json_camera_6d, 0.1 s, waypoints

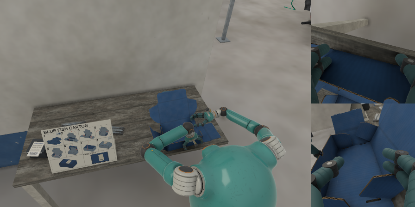R 287 136 1498, -95 32 -1, -20 -55 81, 62, tips 0 -40 146, 12 39 146, -12 40 146. L 269 295 1431, 28 61 74, -90 44 -2, 106, tips 0 62 146, 12 -61 147, -12 -61 147. Base. Camera 1236, 2 -73 -69
{"right": {"position": [0.287, 0.136, 1.498], "rotation": [-0.255, -0.770, -0.585, -0.196, -0.552, 0.811], "gripper": 0.062, "thumb": [0.000, -0.040, 0.146], "index": [0.012, 0.039, 0.146], "middle": [-0.012, 0.040, 0.146]}, "left": {"position": [0.269, 0.295, 1.431], "rotation": [0.335, 0.662, -0.671, -0.900, 0.435, -0.020], "gripper": 0.106, "thumb": [0.000, 0.062, 0.146], "index": [0.012, -0.061, 0.147], "middle": [-0.012, -0.061, 0.147]}, "base": [0.000, 0.000, 0.000]}

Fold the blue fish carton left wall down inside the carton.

{"right": {"position": [0.300, 0.176, 1.489], "rotation": [-0.210, -0.645, -0.735, -0.333, -0.659, 0.674], "gripper": 0.059, "thumb": [0.000, -0.040, 0.146], "index": [0.012, 0.039, 0.146], "middle": [-0.012, 0.032, 0.146]}, "left": {"position": [0.268, 0.295, 1.432], "rotation": [0.347, 0.657, -0.669, -0.896, 0.444, -0.028], "gripper": 0.106, "thumb": [0.000, 0.063, 0.146], "index": [0.012, -0.061, 0.147], "middle": [-0.012, -0.060, 0.147]}, "base": [0.000, 0.000, 0.000]}
